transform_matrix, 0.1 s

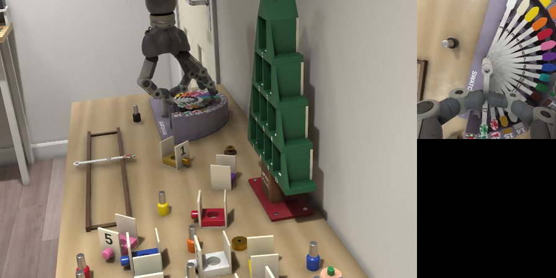R 759 42 76, 0 0 -100, 96 -29 0, 1, tips 0 -14 158, 30 105 171, 0 10 160, -30 106 170. Camera -6 -944 513, 61 68 -41, 72 -69 -6
matrix: 0.290 0.957 0.001 0.759 0.957 -0.290 0.001 0.042 0.001 0.001 -1.000 0.076; gripper: 0.001; thumb: 0.000 -0.014 0.158; index: 0.030 0.105 0.171; middle: 0.000 0.010 0.160; ring: -0.030 0.106 0.170

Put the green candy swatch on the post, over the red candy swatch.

matrix: 0.290 0.957 0.002 0.758 0.957 -0.290 0.001 0.042 0.001 0.001 -1.000 0.074; gripper: 0.000; thumb: 0.000 -0.012 0.156; middle: 0.000 0.007 0.158; ring: -0.030 0.107 0.170
